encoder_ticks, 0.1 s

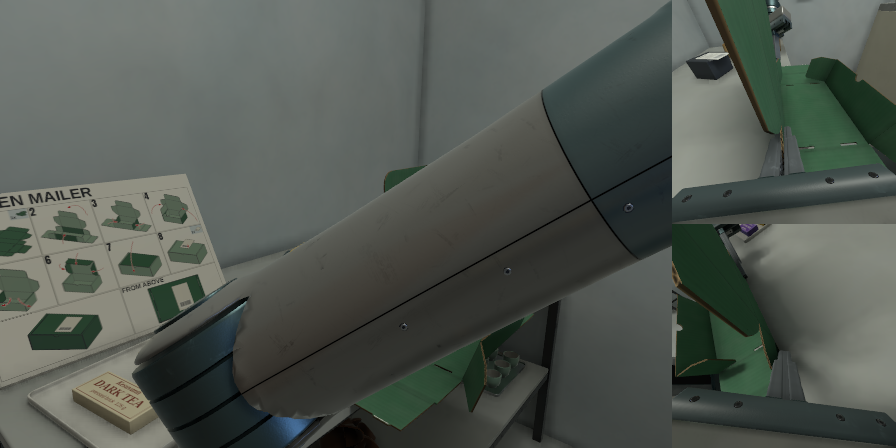R joints 66 60 -94 87 119 -51 -43, 583 -322 795, 4 60 -80, 78 -52 -35, 0. L joints 49 30 -75 87 106 -42 -62, 580 -41 795, -3 -84 -53, -100 1 4, 3. Torso joints 734. Base. Camera 160 586 1161, 63 -74 -24, -76 -65 1
2803,2736,984,3037,3401,1467,1557,0,2610,2394,1198,3037,3255,1570,1348,3,734,0,0,2048

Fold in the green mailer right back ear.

2825,2807,910,3207,3250,1625,1772,0,2611,2395,1197,3038,3250,1572,1351,0,733,0,0,2048
